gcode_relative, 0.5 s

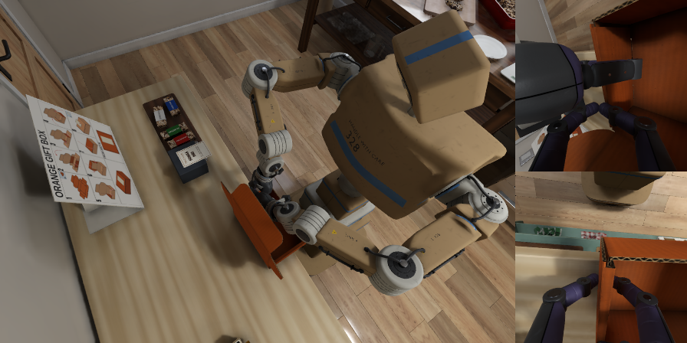R 424 -116 888, 17 6 -98, -6 100 5, 5, tips 0 -10 145, 0 12 146. L 470 -111 949, 19 -69 -70, 11 72 -69, 0, tips 0 5 143, 0 -10 147. Base. Camera 649 171 1781, -28 -38 -88, -86 51 6

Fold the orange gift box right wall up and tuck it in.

T1 G91 G1 X-0.1 Y0.4 Z0.1 A0.0 B0.0 C0.0 S0.0
T2 G91 G1 X0.3 Y3.5 Z-17.9 A0.0 B0.0 C0.0 S10.7
T2 M100 (thumb) 0.0 7.2 3.5
